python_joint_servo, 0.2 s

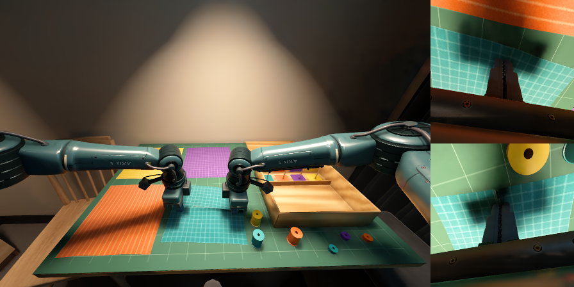R joints 98 26 -110 104 -87 71 169, 420 -71 813, 0 1 -100, -100 3 0, 2. L joints 97 33 -109 105 -88 74 159, 432 116 813, 0 0 -100, 100 -3 0, 2. Torso joints 306. Base. Head -1 31. Camera 118 -1 1257, 86 -1 -51, -2 -100 0
right.servo_j([1.706, 0.449, -1.926, 1.821, -1.523, 1.246, 2.947])
right.gripper.move(0.002)
left.servo_j([1.686, 0.574, -1.906, 1.829, -1.543, 1.285, 2.777])
left.gripper.move(0.002)
torso.move(0.306)
base.move(0.000, 0.000, 0.000)
head.move(-0.015, 0.542)

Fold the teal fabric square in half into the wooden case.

right.servo_j([1.702, 0.448, -1.930, 1.818, -1.527, 1.244, 2.944])
right.gripper.move(0.000)
left.servo_j([1.678, 0.572, -1.914, 1.833, -1.548, 1.283, 2.782])
left.gripper.move(0.000)
